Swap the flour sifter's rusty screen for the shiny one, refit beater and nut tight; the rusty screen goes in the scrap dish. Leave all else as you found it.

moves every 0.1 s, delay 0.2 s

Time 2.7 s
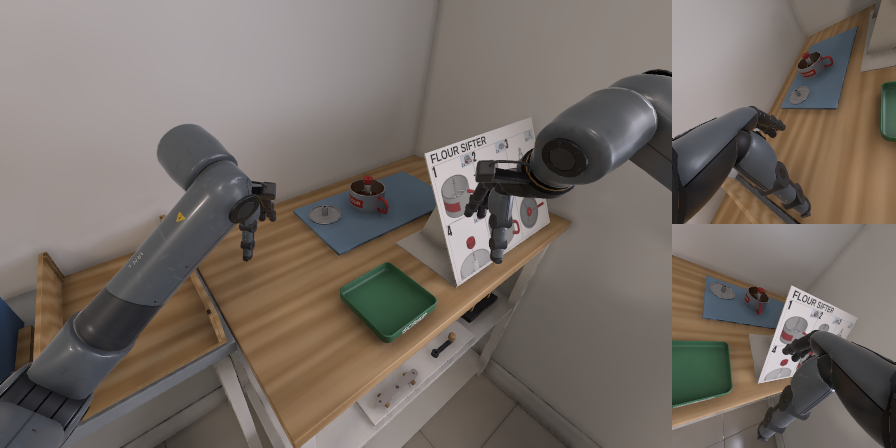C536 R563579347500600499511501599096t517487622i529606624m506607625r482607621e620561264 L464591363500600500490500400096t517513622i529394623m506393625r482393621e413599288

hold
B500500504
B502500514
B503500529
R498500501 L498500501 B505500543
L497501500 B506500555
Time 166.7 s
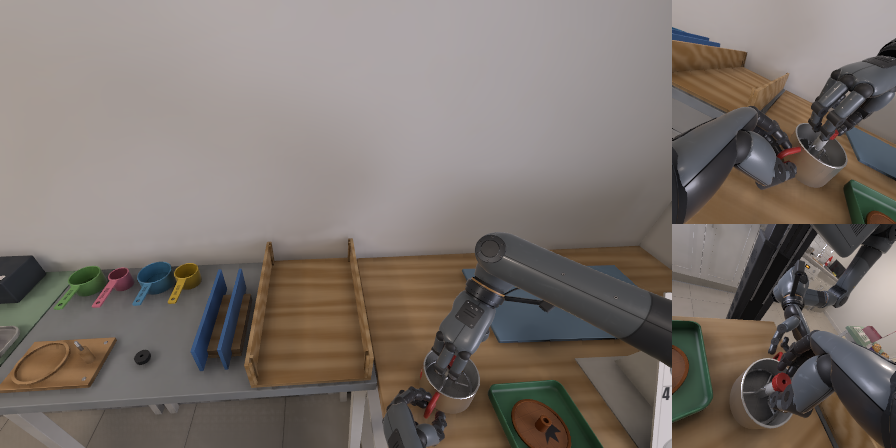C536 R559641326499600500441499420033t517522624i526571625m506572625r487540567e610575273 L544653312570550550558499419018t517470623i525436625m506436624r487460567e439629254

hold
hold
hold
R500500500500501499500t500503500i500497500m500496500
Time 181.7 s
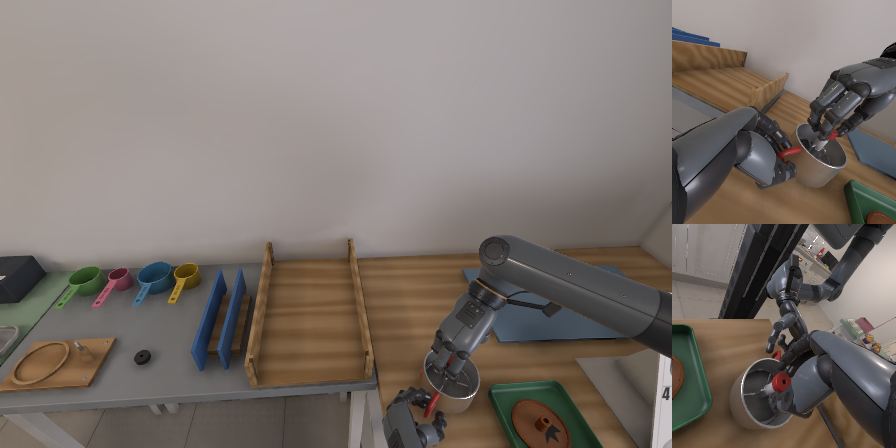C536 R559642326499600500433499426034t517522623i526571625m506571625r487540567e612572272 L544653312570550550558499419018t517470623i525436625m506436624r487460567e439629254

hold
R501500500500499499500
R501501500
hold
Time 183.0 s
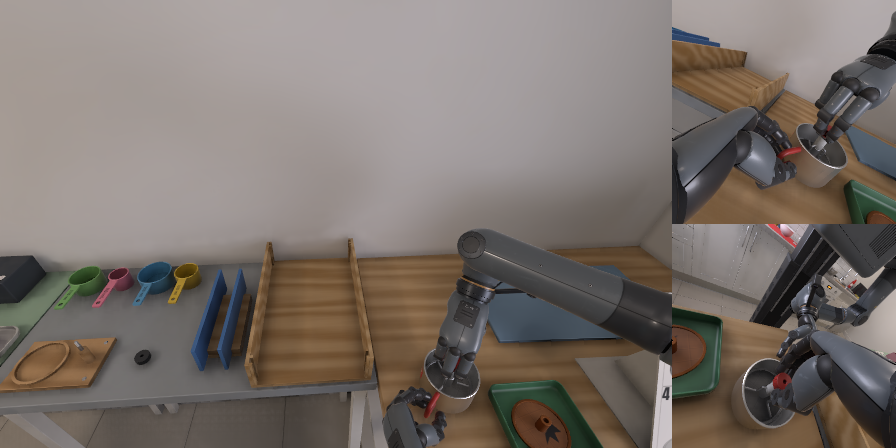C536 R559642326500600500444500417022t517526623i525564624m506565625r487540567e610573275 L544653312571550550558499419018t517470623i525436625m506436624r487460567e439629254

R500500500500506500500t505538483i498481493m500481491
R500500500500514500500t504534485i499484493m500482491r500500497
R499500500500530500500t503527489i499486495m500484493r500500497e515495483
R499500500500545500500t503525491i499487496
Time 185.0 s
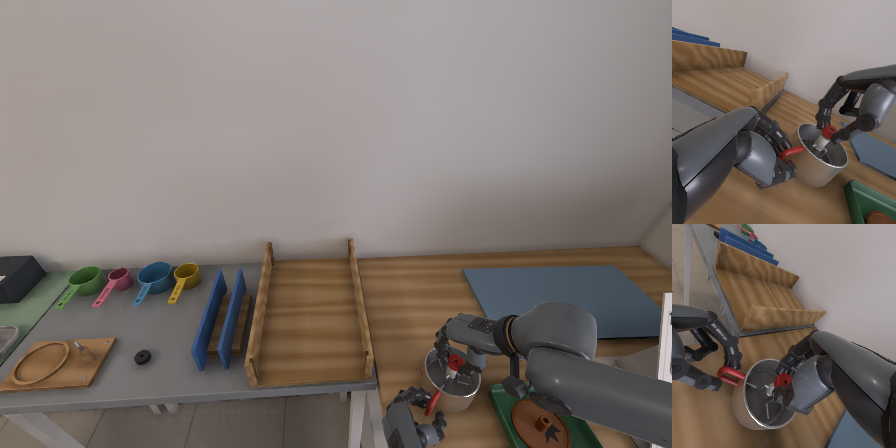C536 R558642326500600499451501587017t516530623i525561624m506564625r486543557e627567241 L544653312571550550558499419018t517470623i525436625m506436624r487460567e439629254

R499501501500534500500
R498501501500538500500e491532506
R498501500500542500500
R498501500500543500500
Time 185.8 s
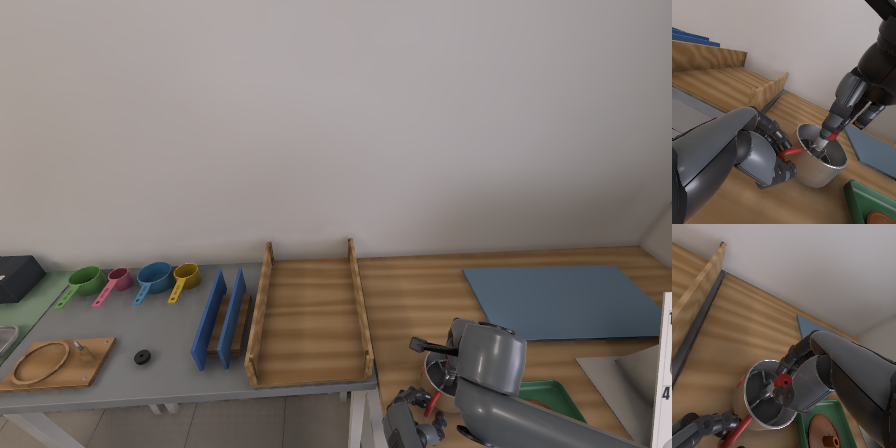C536 R557642327500600501560500580017t515530623i525561624m506564625r486543557e615594250 L544653312570550550558499419018t517470623i525436625m506436624r487460567e439629254

R499500499499506500500
R500500499499502500500t507534485i499485494m500480491
Rt505527489i499488496m500484493r500500499
Rt505526490i499489496
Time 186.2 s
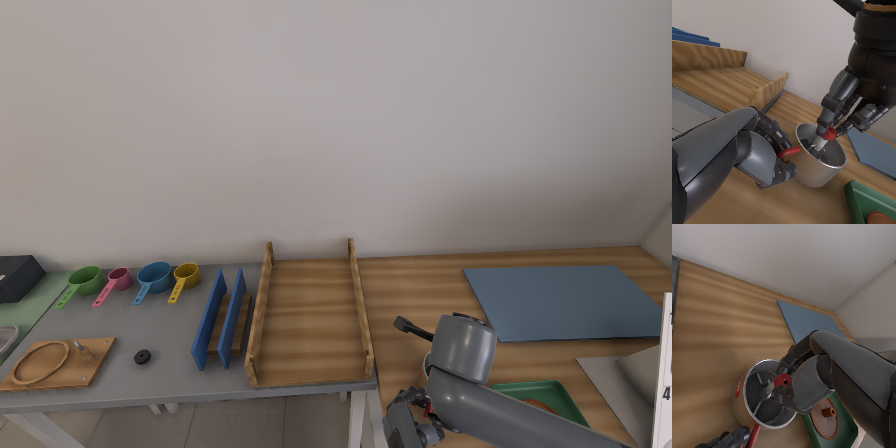C536 R557642327500600500567500574017t517530623i525561624m506564625r486543557e612598252 L544653312570550550558499419018t517470623i525436625m506436624r487460567e439629254

Rt503520493i499491497m500488495
R499501500500499500500t501507498i500497499m500496498r500500501
R499501500500498500500t499500500i500500499m500501500r500500501
R500500500500496500500t500499500i500501500m500501500
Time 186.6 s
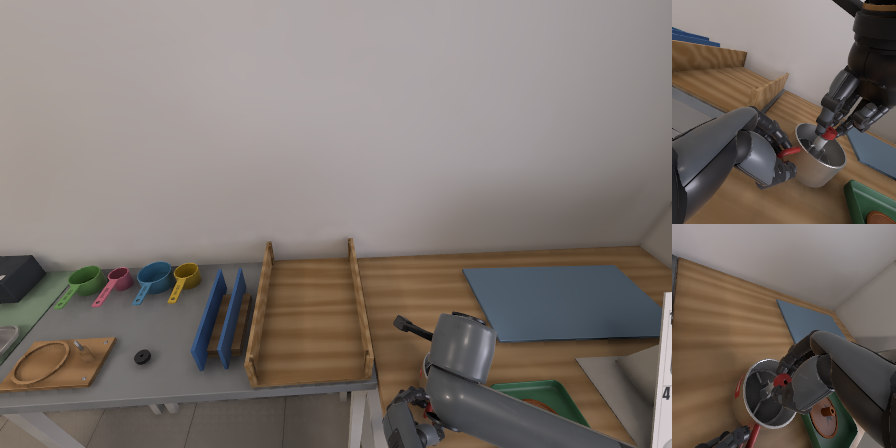C536 R557642327500600500567500574018t517529623i525562624m506564625r486543556e612598253 L544653312570550550558499419018t517470623i525436625m506436624r487460567e439629254

R500500500500491500500t500499500i500501500m500502500
R500501500500478500500t500498500i500502500m500502500
R501501499500465500500t500495500i501505500m500505500r500499501e525470480
R502500498500460500500t500494500i501507500m500506500r500499505
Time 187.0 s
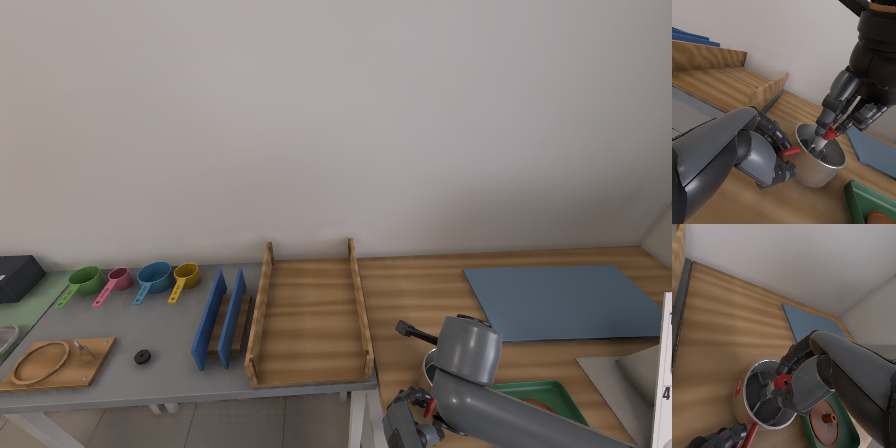C536 R557642327500600500547500588024t517526623i525564624m506567625r486543557e615594250 L544653312571550550558499419018t517470623i525436625m506436624r487460567e439629254

R502499499500460500500t500495500m500504500
R501499499500460500500t500498500i500503501m500501500r500499505
R501499499501462501500t500500501r500499505
R501499500501465501500t500501500e510465495
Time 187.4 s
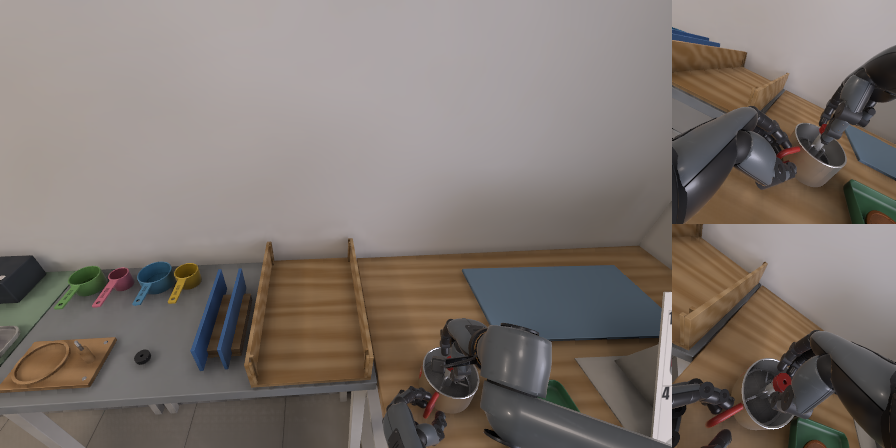C536 R557642326501600499496501600034t517521623i526571624m506572625r487542562e624580242 L544653312570550550558500419018t517470623i525436625m506436624r487460567e438629254

R502499500500469500500r500499504
R502499501500472500500
R501499501500475501500
R501499500500478501500
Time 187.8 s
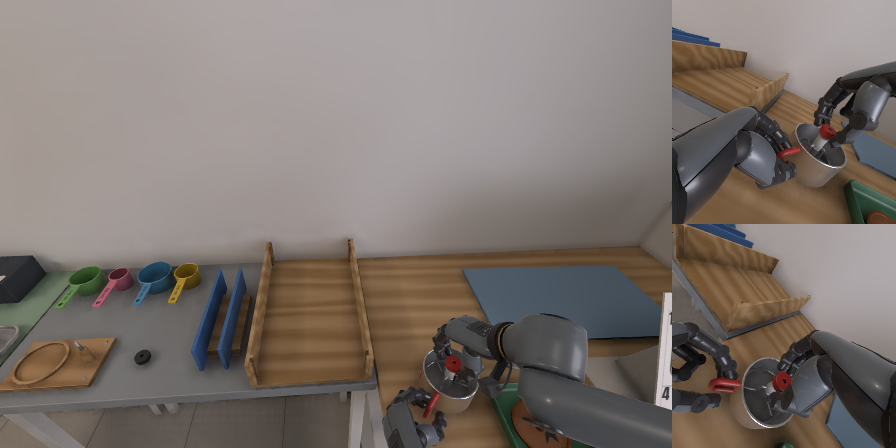C536 R558642326500600500446500584033t517522623i526571625m506571625r487540567e627567242 L544653312570550550558500419018t517470623i525436625m506436624r487460567e439629254

R501499500500480500500
R501500500500481500500
R501500500500481500500
R501499500500481500500
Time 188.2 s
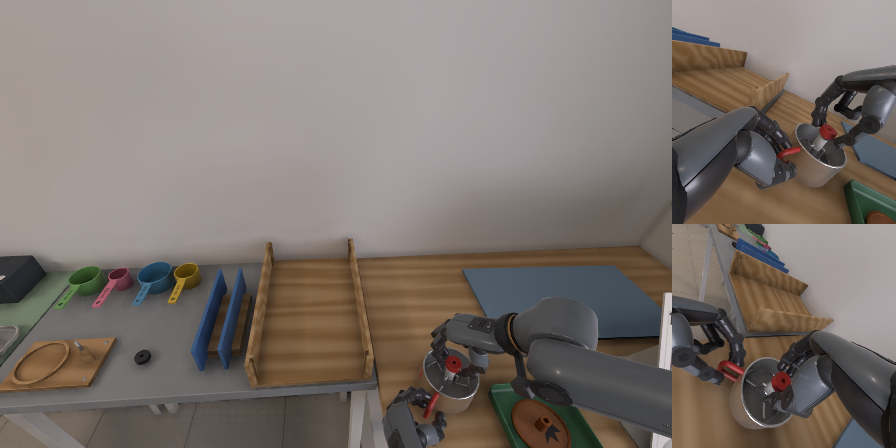C536 R558642326500600500426500567033t517522623i526571625m506571625r487540567e627561245 L544653312570550550558500419018t517470623i525436625m506436624r487460567e439629254

R500499499500481499500
R500500499499479499500
R500500500499477500500
R500499500500474500500
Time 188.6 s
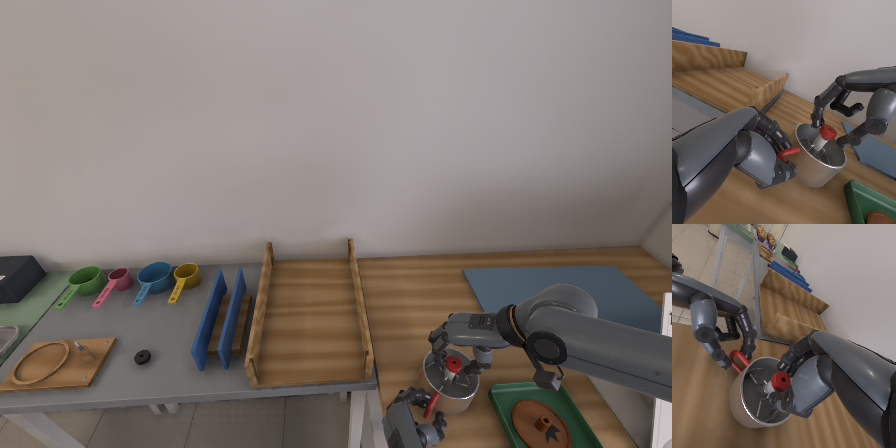C536 R558642326500600500408501538033t517522623i526571625m506571625r487540567e626560249 L544653312570550550558500419018t517470623i525436625m506436624r487460567e439629254

R500500500500472500500
R500500500500467500500
R500500500500463500500
R501500500500459499500
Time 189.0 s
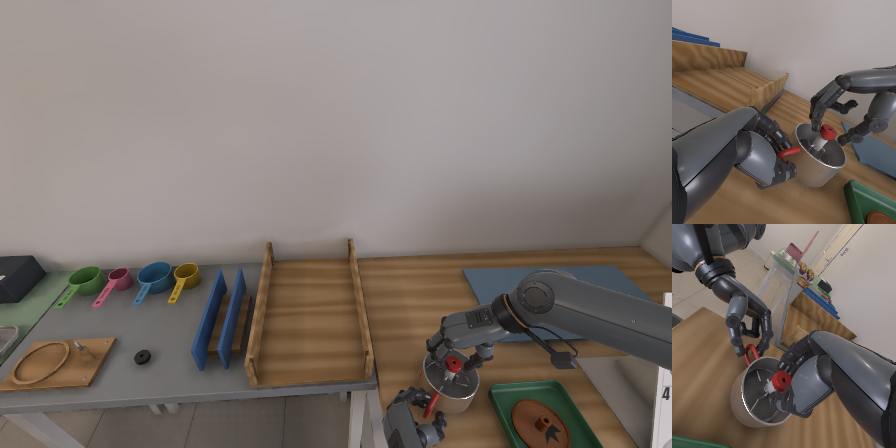C536 R558642326500600500400500494033t517522623i526571625m506571625r487540567e623565256 L544653312570550550558500419018t517470623i525436625m506436624r487460567e439629254

R501500500500454499500e479511533
R501500500499451499500
R500500500499453498500
R500500501500467498500
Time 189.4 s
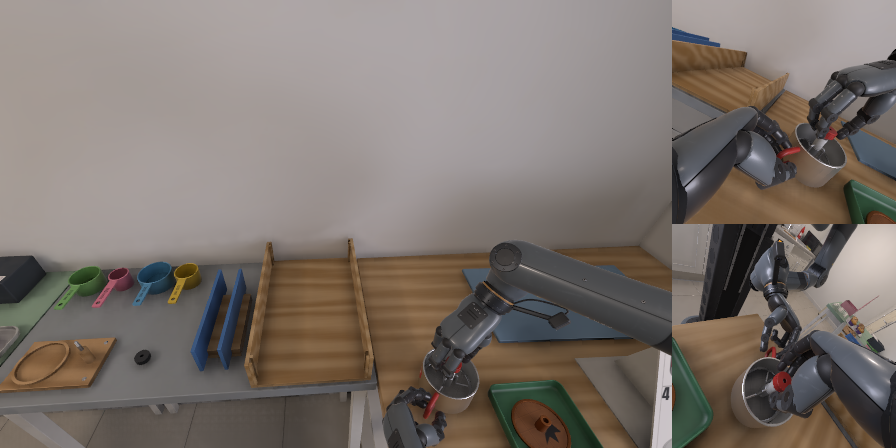C536 R559642326499600500427499432033t517522623i526571625m506571625r487540567e614570269 L544653312570550550558500419018t517470623i525436625m506436624r487460567e439629254

R501500500500482499500e490499512
R502501500500493499500
R501500500
hold
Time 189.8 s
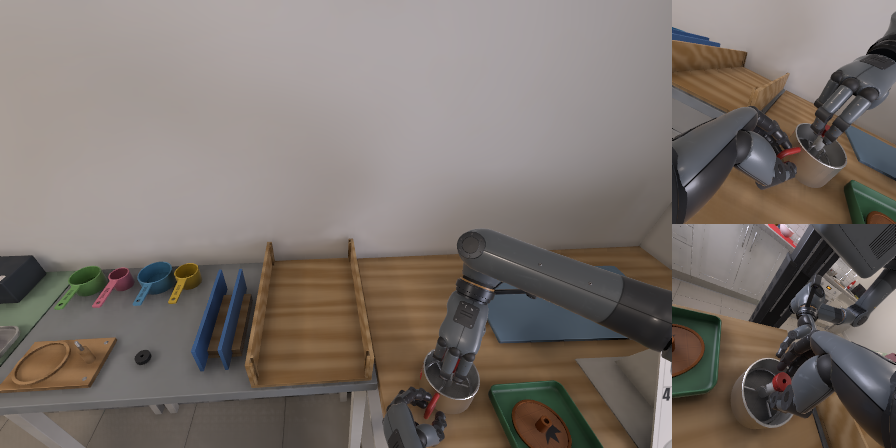C536 R559642326500600500446499416033t517522623i526571625m506571625r487540567e609571276 L544653312570550550558499419018t517470623i525436625m506436624r487460567e439629254

hold
R499500500500501500500t500502500i500496500m500497500
Rt500504500i499494500m500495500
R500500499500501500500i499494500m500495500
Rt500504501i499493500m500495500
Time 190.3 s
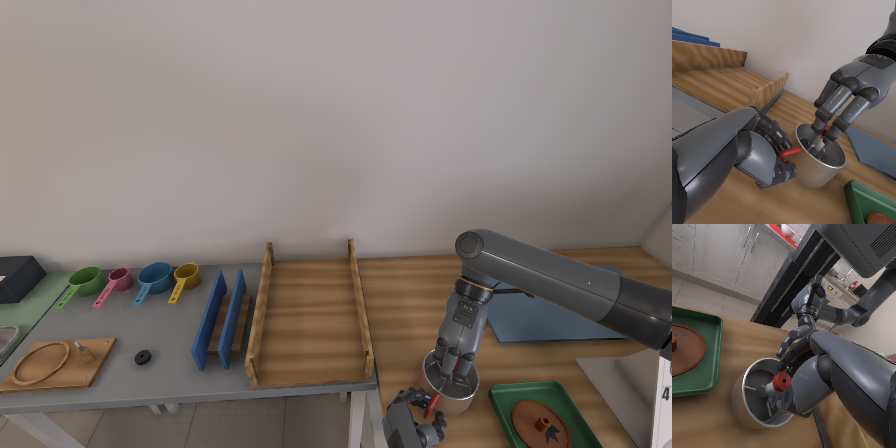C536 R559642326500600500445500416029t517523623i525568625m506569625r487540567e609571276 L544653312570550550558499419018t517470623i525436625m506436624r487460567e439629254

Rt500503501i499493500m500495500
Rt500504500i500498499m500494500
Rt500508498i500494498m500496498r500500499
R500501501500502500500t502524492i499488495m500490495r500500497
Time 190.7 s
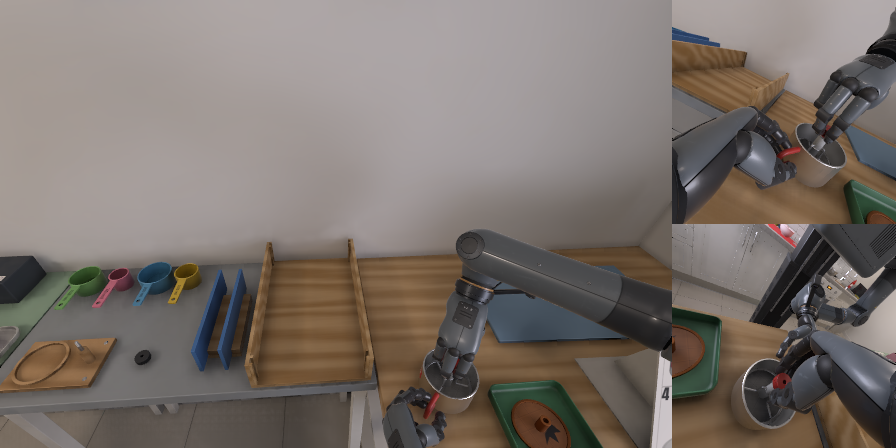C536 R559642326500600500445500417022t517526624i525563626m506564625r487540567e610571276 L544653312571550550558500419018t517470623i525436625m506436624r487460567e439629254

R500501501500506500500t504535485i498481493m500485492
R500500500500513500500t503528489i499485494m500487494r500500497
R499500500500529500500t503528489i499483494m500485493r500500497
R499500500500543500500t503528489r500500497e522493473
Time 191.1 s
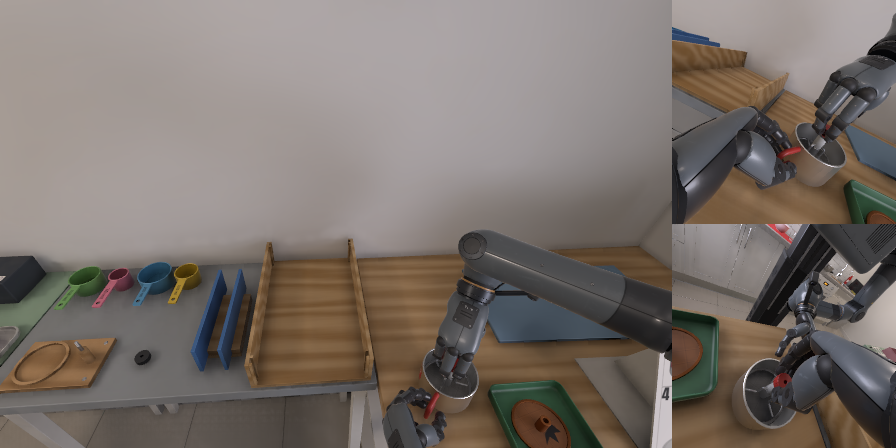C536 R559642326500600499432500426017t517529623i525561624m506564624r487540563e611571274 L544653312571550550558499419018t517470623i525436625m506436624r487460567e439629254

R500500500501547500500t504531488i499483494m500484493r500500497
R500500500501545501500t505534485i498482493m500482492r500500497
R500500500500542501500t506538482i498480492m500480491
R500500500500538501500r500501497e515484473
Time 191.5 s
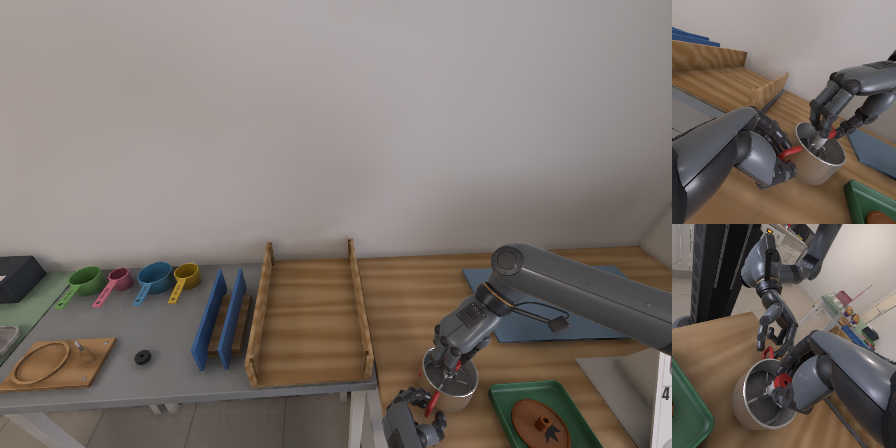C536 R558642326501600500403501478017t516529623i525560624m506564624r487540560e620568261 L544653312571550550558499419018t517470623i525436625m506436624r487460567e439629254

R500500500500534500500
R500500500500530500500
R500500500501526500500t507537482m500479490r500501499
R500500500501523500500
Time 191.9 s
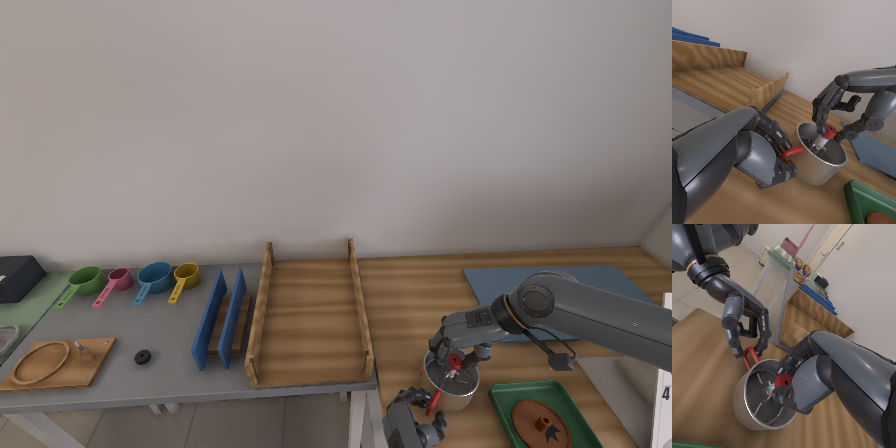C536 R558642326500600499406501534016t515530623i525560624m506564625r487541557e625562252 L544653312571550550558499419018t517470623i525436625m506436624r487460567e439629254

R500500500500521500500
R500500500500519500500
R499500500500518500500
R499500500500518500500
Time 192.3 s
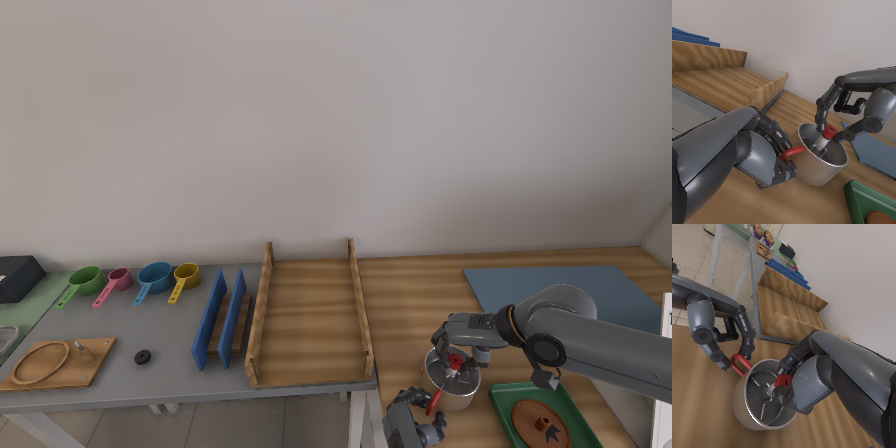C536 R558642326500600500420501560016t516530623i525560624m506564625r487542557e626560247 L544653312571550550558499419018t517470623i525436625m506436624r487460567e439629254

R499500500500519501500
R499500500500520500500
R499500500500521500500
R499500500500523500500
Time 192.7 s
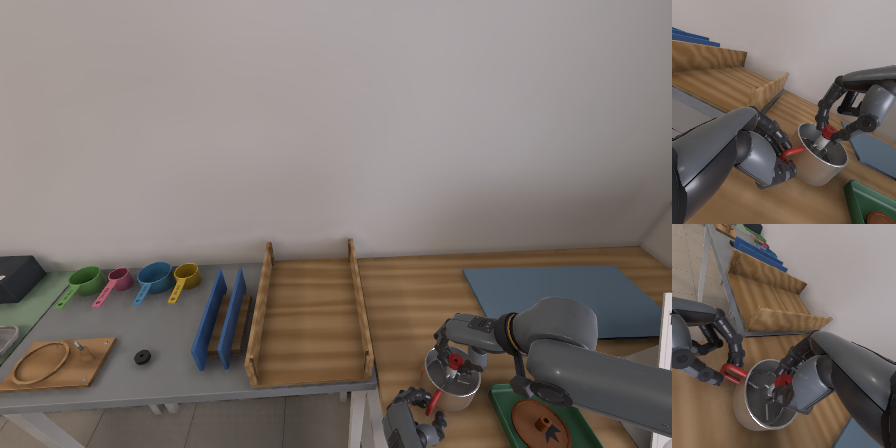C536 R558642326500600499438501578016t516530623i525560624m506564625r487542557e627563244 L544653312571550550558499419018t517470623i525436625m506436624r487460567e439629254

R500500500500526500500
R499500500500530500500
R499500500500534500500
R499500501500538500500e491530508
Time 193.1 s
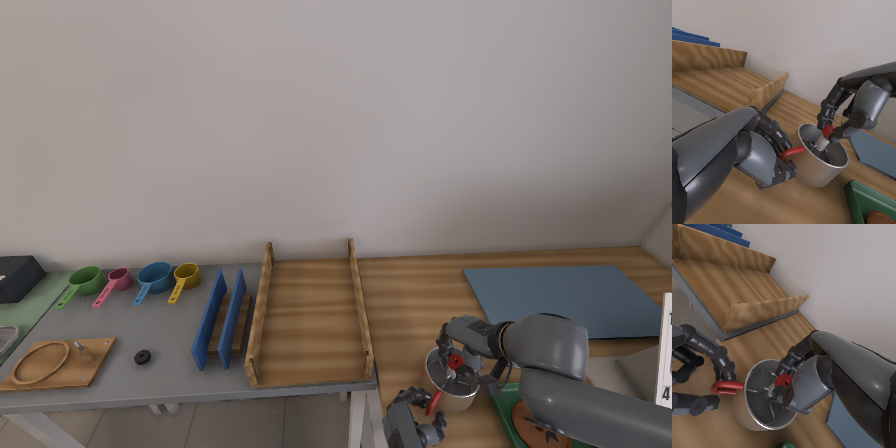C536 R558642326500600499478500598016t516530623i525560624m506564625r487542557e626571241 L544653312570550550558499419018t517470623i525436625m506436624r487460567e439629254

R499500501500539500500
R498500501500539500500t508537483r500501500
R498501501499541500500e477535523
R498501500499539499500
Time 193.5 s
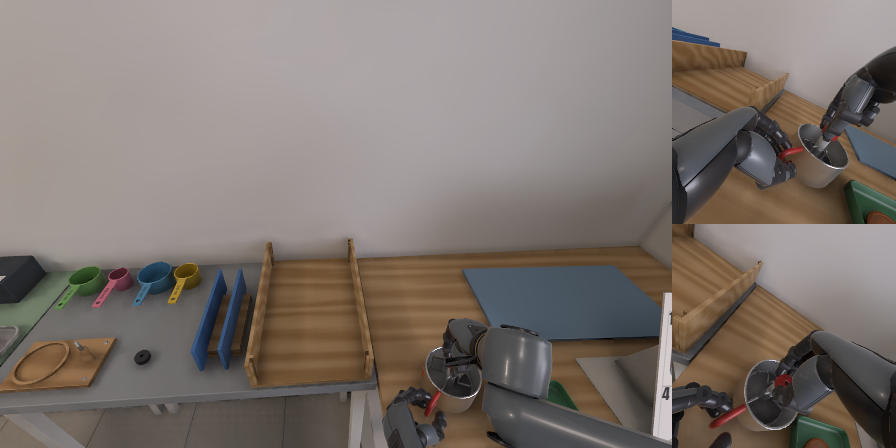C536 R557642327499600500536500593016t517530623i525560624m506564624r486543557e621585246 L544653312570550550558500419018t517470623i525436625m506436624r487460567e439629254

R498500499499528499500
R498500499499516499500
hold
hold
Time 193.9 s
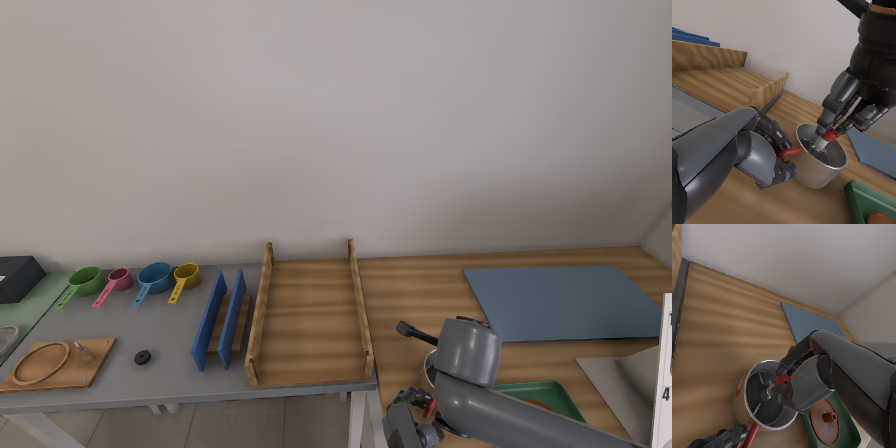C536 R557642327500600500567500574015t519530623i525560624m506563624r486543557e613596253 L544653312570550550558499419018t517470623i525436625m506436624r487460567e439629254

R500500500
Rt504537482
Rt502528489i499486495m500485493
Rt501510497i500495498m500495498
R500500500500499500500t500499500i500501500m500501500
R500500500500496500500t500499500i500501500m500501500
R500501500500491500500t500499500i500501500m500502500
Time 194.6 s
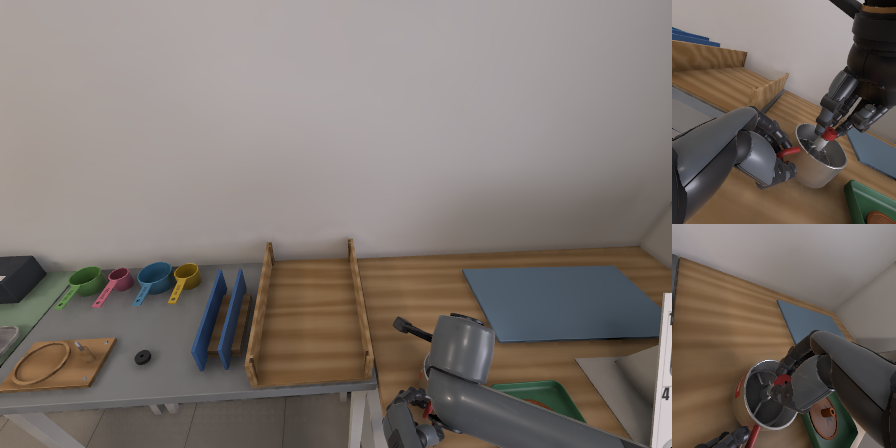C536 R557642327500600500566500575018t519528623i525561625m506564625r486543557e613596254 L544653312570550550558499419018t517470623i525436625m506436624r487460567e439629254

R500501499500478500500t500499500i500502500m500502500e517481488
R501500499500465500500t500496500i501507500m500505500r500499501
R502499499500459500500t499493500i501509500m500508500r500499505
R502499498500459501500t497493500m500506500r500497507
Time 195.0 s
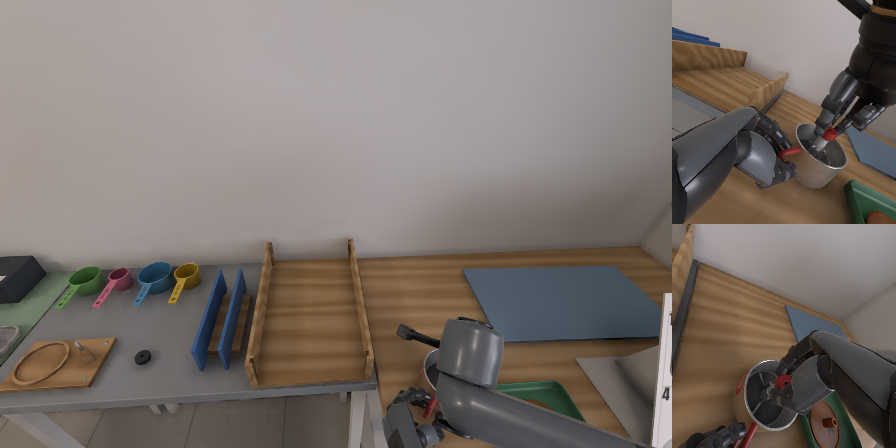C536 R557642327501600500540500592023t519526623i525564625m506567625r486543557e619588249 L544653312571550550558499419018t517470623i525436625m506436624r487460567e439629254

R501499499500460501500t497496500m500502500r500498507
R501500499500462501500t499500500m500499500r500499505e512465490
R501500500500465501500t500502500i500501500r500500503
R501499500501469500500
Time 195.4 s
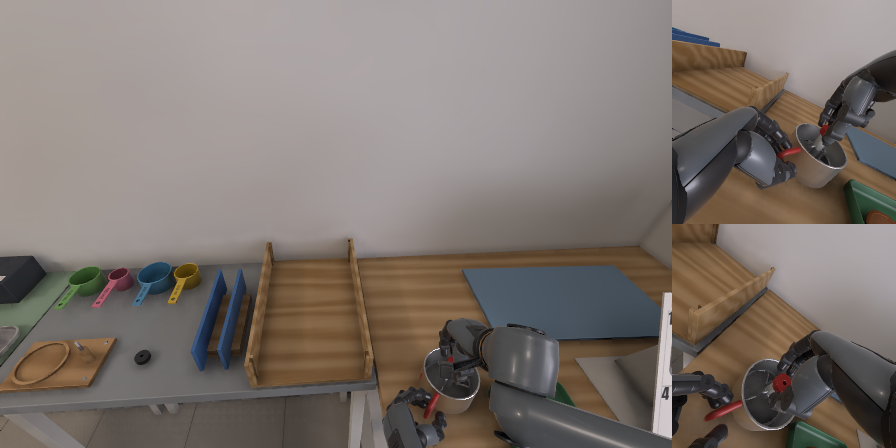C536 R557642326501600499488501599036t517520623i526571625m506573625r487540564e626574242 L544653312571550550558500419018t517470623i525436625m506436624r487460567e438629254

R501499500501473500500r500500501
R501498500500476501500
R501499501500478501500
R501500501500480500500
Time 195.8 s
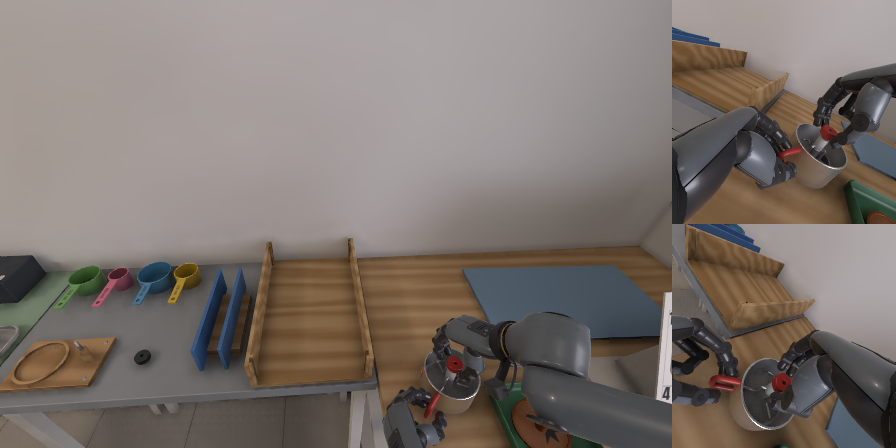C536 R558642326501600500446500584034t517522623i526572625m506572625r487540566e627564243 L544653312570550550558500419018t517470623i525436625m506436624r487460567e439629254

R500500500499481500500
R500499499499481500500
R500499499500482500500
R500500500500481499500
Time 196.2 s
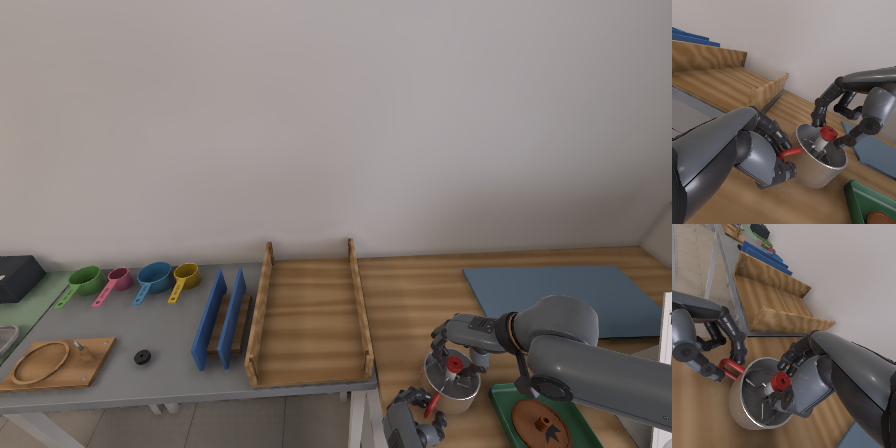C536 R558642326500600500423500564034t517522623i526572625m506572625r487540567e626559247 L544653312570550550558500419018t517470623i525436625m506436624r487460567e439629254

R500500500500479499500
R501500500500478500500
R500499500500475500500
R500499499499472500500
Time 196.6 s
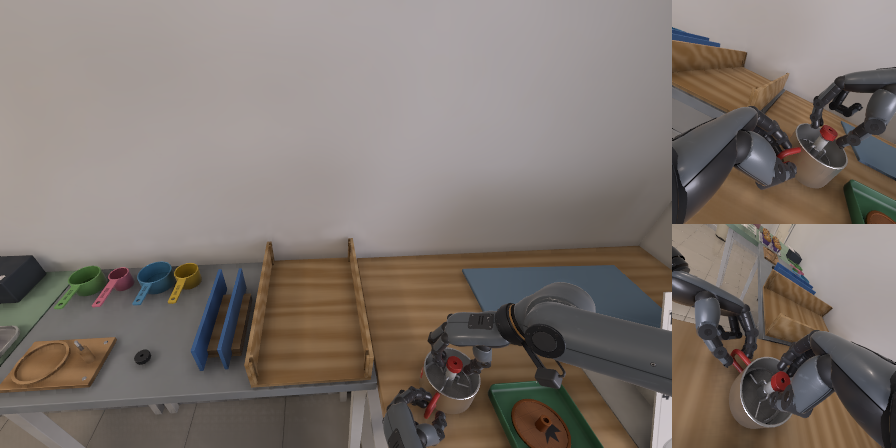C536 R558642326500600500408500539034t517522623i526572625m506572625r487540567e625560251 L544653312570550550558500419018t517470623i525436625m506436624r487460567e439629254

R500500500499467500500e490510522
R500500500500463500500
R500500500500458499500
R501501500500454499500
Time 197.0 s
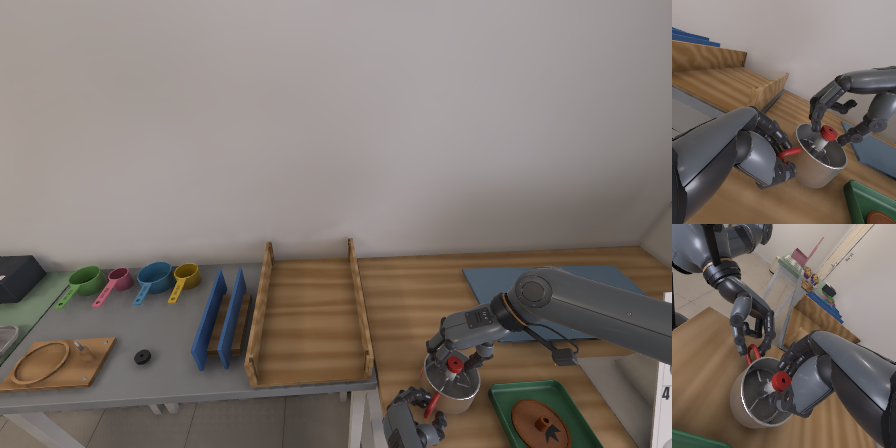C536 R559642326500600500400500495034t517522623i526572625m506572625r487540567e621565260 L544653312570550550558500419018t517470623i525436625m506436624r487460567e439629254

R501500501500451499500e475509536
R501500500500452499500
R501500500500466498500
R501500500500483498500
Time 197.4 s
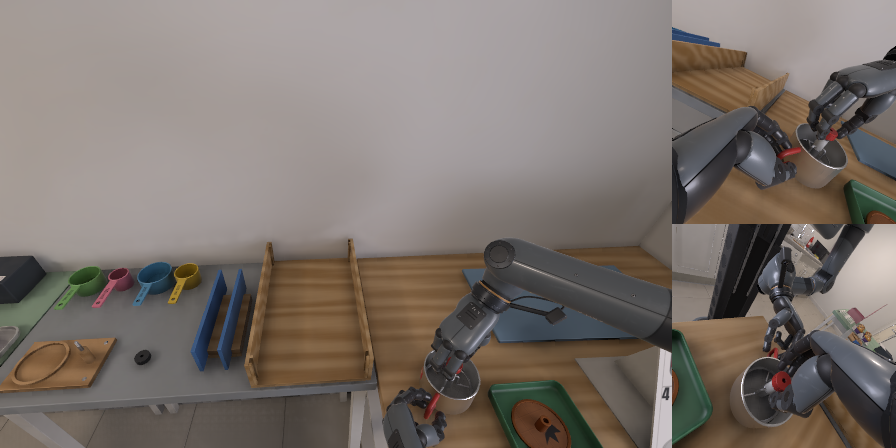C536 R559642326499600500427499432034t517522623i526572625m506572625r487540567e612569273 L544653312570550550558500419018t517470623i525436625m506436624r487460567e439629254

R501500500500493499500
hold
hold
hold
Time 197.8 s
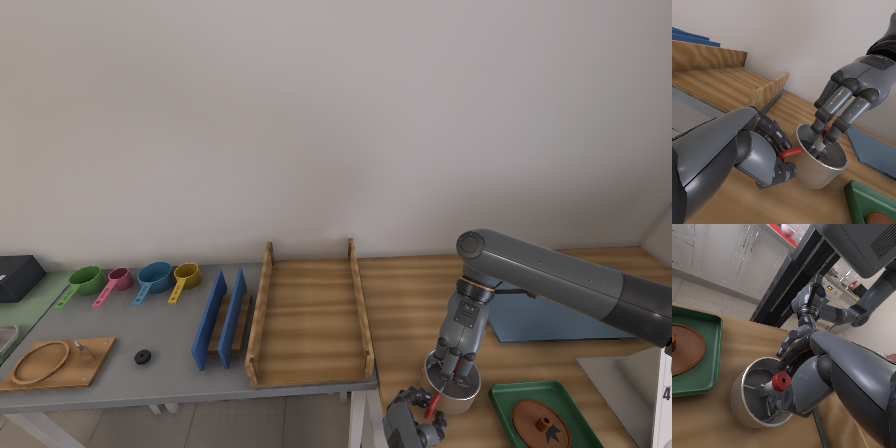C536 R559642326499600500446500416034t517522623i526572625m506572625r487540567e609570276 L544653312570550550558500419018t517470623i525436625m506436624r487460567e439629254

R499500499t500502500i500497500m500497500
R500500498500501500500t500505500i500495500m500495500
Ri500495500m500495500
R500500499500501500500t500504500i500495500m500495500
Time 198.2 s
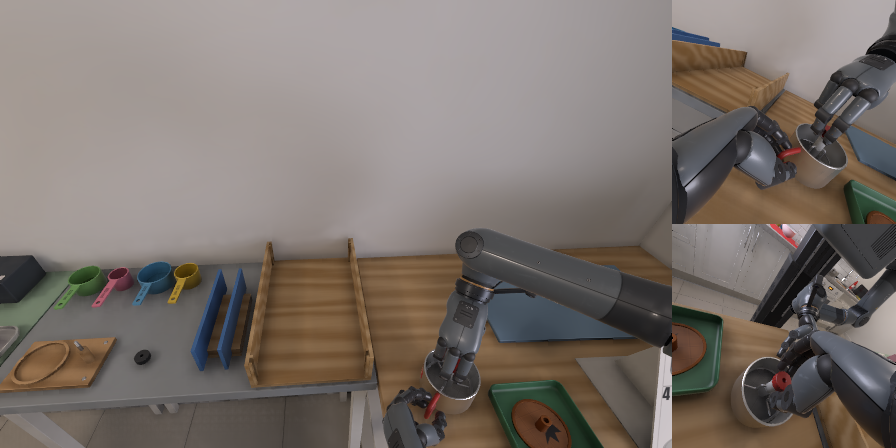C536 R559642326500600500445500416029t517524623i526569625m506569625r487540567e610569276 L544653312571550550558499419018t517470623i525436625m506436624r487460567e439629254

R500500500t500501500i500495500m500495500
Rt500499500i500495500m500495500
Rt499500500i500499500m500499500
R500500500500501500500t501515496i499493498m500493497r500500499
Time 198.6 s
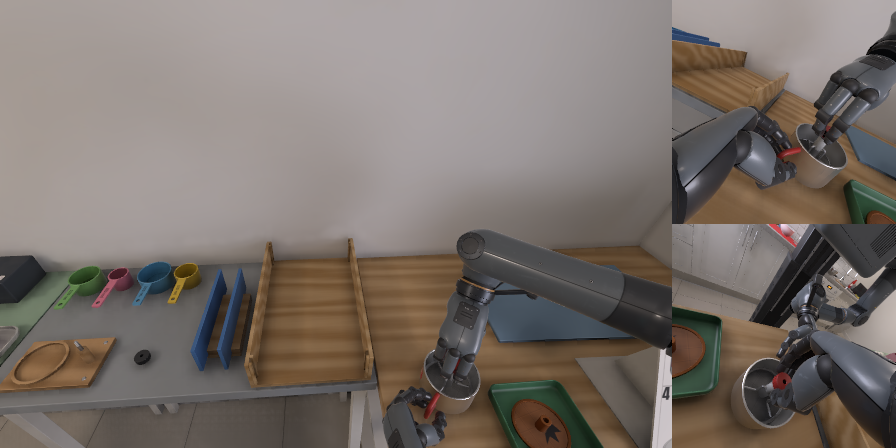C536 R559642326500600500444500417023t517525624i525564625m506565625r487540567e610569275 L544653312570550550558499419018t517470623i525436625m506436624r487460567e439629254

R500500500500506500500t503531489i499487495m500487494r500500497
R500500500500514500500t505540482i498481492m500482490
R500500500500530500500m500482491r500500497
R499500500500545500500t505535485r500500497e522490473
